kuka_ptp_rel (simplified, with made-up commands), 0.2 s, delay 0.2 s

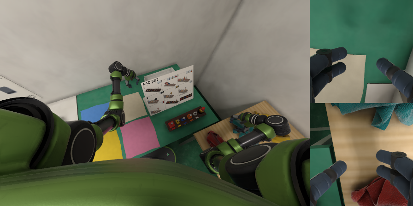R joints 55 7 110 43 -109 110, 375 -517 903, 0 -1 -100, -84 -54 0, 40, tips 0 -29 146, 12 28 147, -12 28 146. L joints 14 24 83 41 -90 115, 637 273 887, 3 -6 -100, 53 -85 6, 40, tips 0 29 146, 12 -27 146, -12 -28 146. Torso joints 628. Base. Head 8 62. Camera 98 8 1615, 46 7 -88, 14 -99 0

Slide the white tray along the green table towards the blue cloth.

R: GRIP(40.3)
L: PTP_REL {A1 -2.13, A2 2.97, A3 -5.21, A4 1.36, A5 3.42, A6 -0.44}
L: GRIP(40.3)
